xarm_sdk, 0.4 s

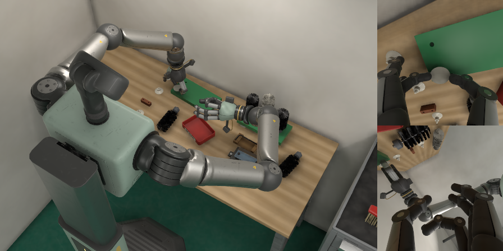R 498 -76 216, -22 97 -9, -90 -17 39, 34, tips 0 -27 145, 23 31 146, 0 25 147, -23 -22 97. L 643 142 35, 2 1 -100, -41 -91 -2, 32, tips 0 26 129, 23 -78 145, 0 -23 131, -23 -78 145. Base. Camera -481 -709 1696, 48 34 -81, 55 -83 -3
right.set_servo_cartesian([497.8, -75.7, 216.2, 102.6, 66.5, -155.5])
right.set_gripper_position(227)
right.move_thumb(0.0, -26.7, 145.1)
right.move_index(23.0, 30.6, 146.4)
right.move_middle(0.0, 24.6, 146.8)
right.move_ring(-23.0, -21.7, 97.4)
left.set_servo_cartesian([643.1, 142.0, 35.3, -179.0, -0.5, -23.9])
left.set_gripper_position(213)
left.move_thumb(0.0, 25.8, 129.4)
left.move_index(23.0, -78.0, 145.2)
left.move_middle(0.0, -23.5, 131.5)
left.move_ring(-23.0, -78.0, 145.2)
base.move(0.0, 0.0, 0.0)

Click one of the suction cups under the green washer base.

right.set_servo_cartesian([498.2, -75.7, 215.8, 102.6, 66.5, -155.4])
right.set_gripper_position(225)
right.move_thumb(0.0, -26.6, 145.2)
right.move_index(23.0, 30.7, 146.4)
right.move_middle(0.0, 24.5, 147.0)
right.move_ring(-23.0, -21.6, 97.9)
left.set_servo_cartesian([622.6, 138.9, 66.7, -179.0, -0.5, -23.9])
left.set_gripper_position(326)
left.move_thumb(0.0, 34.7, 129.9)
left.move_index(23.0, -89.0, 139.2)
left.move_middle(0.0, -33.4, 131.7)
left.move_ring(-23.0, -89.0, 139.2)
